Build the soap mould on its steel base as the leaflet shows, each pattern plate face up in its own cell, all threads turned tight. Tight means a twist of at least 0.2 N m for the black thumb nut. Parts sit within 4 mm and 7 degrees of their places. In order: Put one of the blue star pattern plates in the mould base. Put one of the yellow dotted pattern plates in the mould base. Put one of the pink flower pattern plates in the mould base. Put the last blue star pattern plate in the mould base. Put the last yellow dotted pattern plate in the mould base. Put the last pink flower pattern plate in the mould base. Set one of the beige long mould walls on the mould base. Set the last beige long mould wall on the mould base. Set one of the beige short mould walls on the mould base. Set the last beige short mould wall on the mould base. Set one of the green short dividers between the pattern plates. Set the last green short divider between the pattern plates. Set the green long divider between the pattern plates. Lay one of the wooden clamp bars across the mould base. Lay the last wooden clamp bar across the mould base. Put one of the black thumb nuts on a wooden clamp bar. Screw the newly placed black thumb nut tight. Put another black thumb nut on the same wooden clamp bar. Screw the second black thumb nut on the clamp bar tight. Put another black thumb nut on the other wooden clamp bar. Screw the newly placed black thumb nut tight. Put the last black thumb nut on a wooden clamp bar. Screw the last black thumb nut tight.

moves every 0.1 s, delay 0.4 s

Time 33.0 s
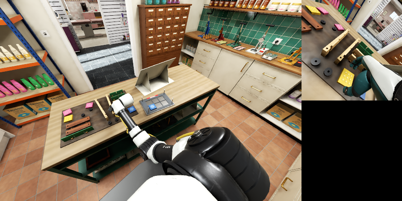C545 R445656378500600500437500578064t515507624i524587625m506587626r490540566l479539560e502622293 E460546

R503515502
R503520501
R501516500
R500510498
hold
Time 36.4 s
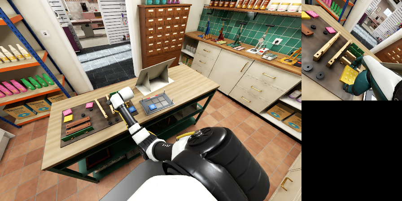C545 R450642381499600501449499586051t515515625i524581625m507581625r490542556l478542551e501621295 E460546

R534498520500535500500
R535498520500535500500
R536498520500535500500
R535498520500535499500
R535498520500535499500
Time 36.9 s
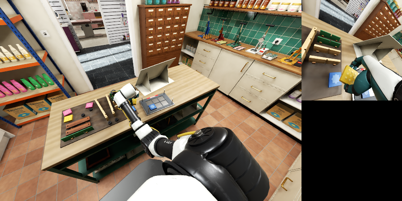C545 R467641391500600500505500600051t515515625i524581625m507581625r490543556l478542551e504619301 E460546

R535498520500535500500
R534502519500534500500
R532509518500532500500
R525520513500525500500
R514532507500514500500
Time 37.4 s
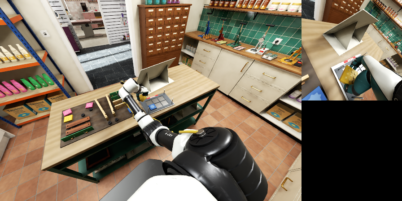C545 R485641402500600500560500580051t515515625i524581625m507581625r490543556l478542551e505613312 E460546

R504537500
R500531498
R499518498
R499507499
hold
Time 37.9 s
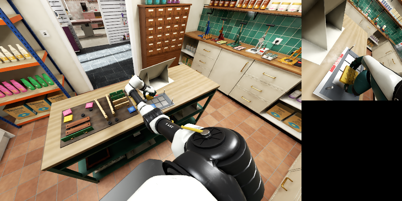C545 R498649410499600500590501544051t515515625i524581625m507581625r490543556l478542551e505603323 E460546

hold
hold
hold
hold
hold
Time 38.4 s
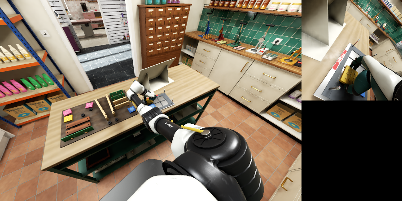C545 R498658410500600500590500544051t515515625i524581625m507581625r490543556l478542551e504603323 E460546

R500497498
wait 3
R500499499
R500500499
R499504499
R499507498
R500508498
R500505498
R500502499
R500499499
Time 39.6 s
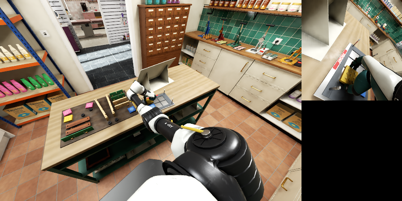C545 R498659410500600500590500544051t515515625i524581625m507581625r490543556l478542551e504602323 E460546

Rm500493500
hold
hold
Rt500508499i499496500m500497499
Rt500501500i499500500m500500499
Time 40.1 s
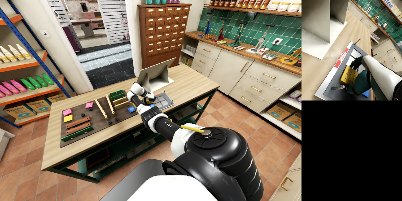C545 R498662410500600500590500544051t515514625i524581625m507581625r490543556l478542551e503602323 E460546

Rt500498500i500502500m500502500
Rt500496500i500504500m500504500
R500498498t500493500i501506500m500507500r500499502l500499501
Ri500504500m500504500r500498506l501497503
Rt500497500r500499505l500499504
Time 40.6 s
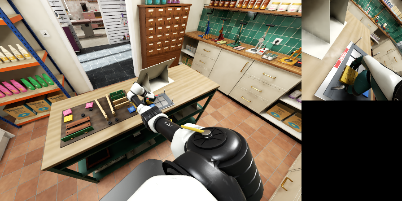C545 R498662410500600500590500544052t515514624i524581625m507581625r490543556l478542551e503602323 E460546

Rr500499503l501499503
R500492498r500500502l500501504
R500481498r500500502
R500468499r500500502l500500503
R500457499r500500502
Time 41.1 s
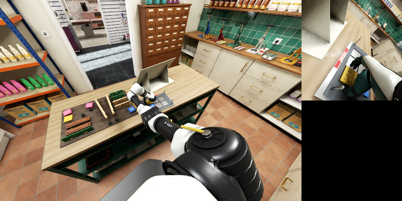C545 R498662410500600500590500544065t515507625i524587625m507587625r490541560l478539554e503602323 E460546

R507454499500502499500r500500502
R521460501500506499500r500500502l501500501
R533473503500509500500r500500502
R539486504500511500500l501499501
R536495503500511500500
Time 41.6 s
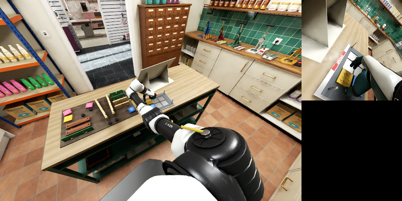C545 R498652410499600500590500544065t515507625i524587625m507587625r490541563l478540558e505603323 E460546

R528498502500508500500
R517498501500505500500
hold
hold
hold
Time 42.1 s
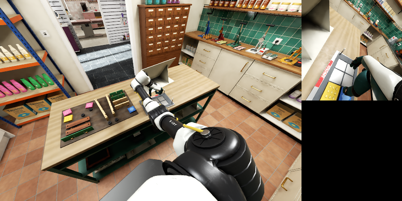C545 R512641412500600500595500530065t515507625i524587625m507587625r490540566l479539560e513602327 E460546

B502502501
B506506505
B512513511
B519520518
B525527524
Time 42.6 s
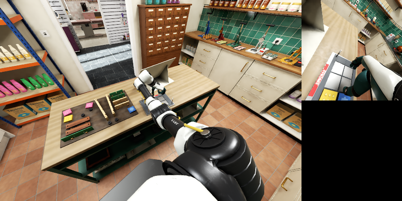C545 R516641412500600500597500526065t515507625i524587625m507587625r490540566l479539560e514601328 E460546

B531533530
R498499500 B536539535
B540545539
B543549542
B545551544
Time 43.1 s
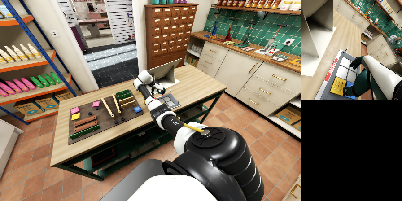C545 R515641412499600501596500526065t515507625i524587625m507587625r490540566l479539560e513602328 E460546

B547553546
B548554547
B547553546
B547552546
B545551544
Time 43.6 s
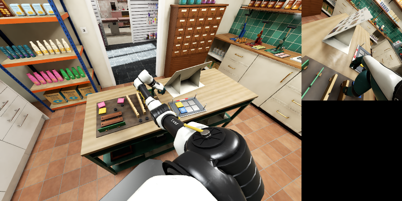C545 R516641412500600500597500526065t515507625i524587625m507587625r490540566l479539560e514601327 E460546

B542547541
B538542537
B534537533
B529531528
R502498498 B523525522
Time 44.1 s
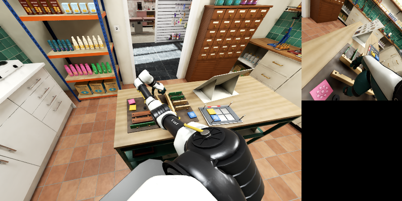C545 R517641412500600500597500526065t515507625i524587625m507587625r490540566l479539560e515601327 E460546

B516518516
B510511510
hold
hold
hold
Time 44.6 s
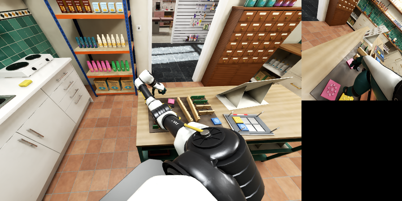C545 R518641412500600500597500526065t515507625i524587625m507587625r490540566l479539560e517602328 E460546

hold
hold
hold
hold
hold
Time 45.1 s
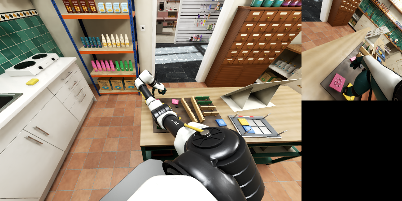C545 R517641412500600500597500526065t515507625i524587625m507587625r490540566l479539560e515602328 E460546

hold
R499508498
R496518498
R494528498
R495529499
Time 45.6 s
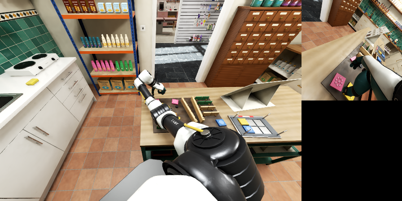C545 R517641412500600500597500526065t515507625i524587625m507587625r490540566l479539560e515601328 E460546

R496525499500500500500
R497517499
R498508498
hold
hold
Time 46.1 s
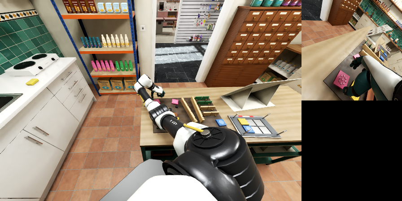C545 R515651412500600500597500526065t515507625i524587625m507587625r490540566l479539560e513601327 E460546

hold
hold
R501507499500501500500
R502515499
R501518498500501500500
